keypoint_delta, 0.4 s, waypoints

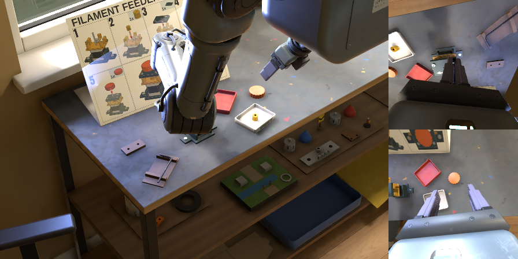R 199 1023 1424, -36 85 40, 74 0 67, 67. L -22 1057 1280, 0 100 0, -95 0 -31, 7. Base. Camera 1148, -1 66 76, 100 2 0

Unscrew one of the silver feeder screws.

R500500499498499502499500501 L499499500521501489483501510 B500501500
